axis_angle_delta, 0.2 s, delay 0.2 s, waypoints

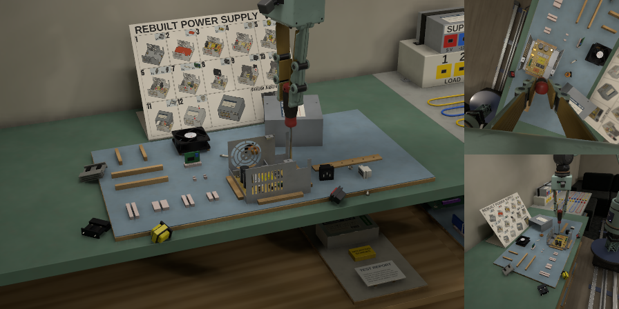R 782 502 210, 0 3 -100, 98 -21 -1, 31. Base. Camera -223 1558 816, 67 -59 -46, -67 -74 -3

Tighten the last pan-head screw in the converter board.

position: -0.1 -0.2 -0.2; rotation: -0.02 -0.01 -1.00 19.5; gripper: 2.1
base: 0.0 0.0 0.0
